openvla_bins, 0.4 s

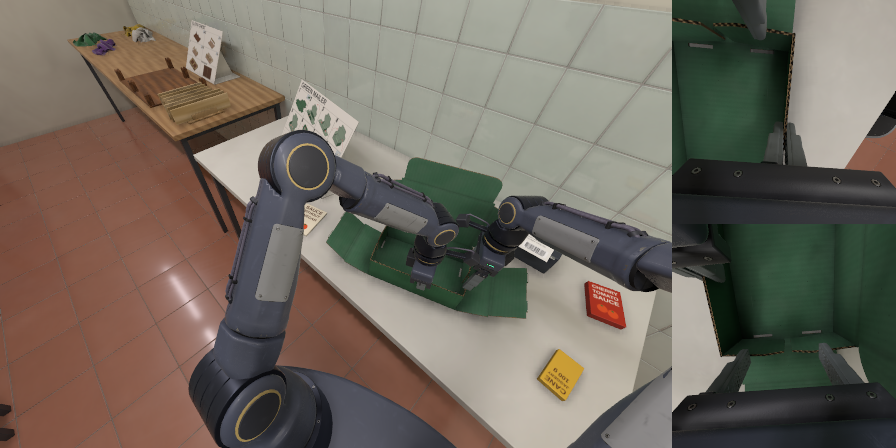R 351 122 698, -9 64 76, 44 -66 61, 85. L 223 156 700, 10 69 71, -44 67 -59, 2. Base. Camera 683, 0 -67 -74

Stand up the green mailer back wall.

128 128 128 128 128 128 200 129 125 125 128 128 127 97 128 128 128
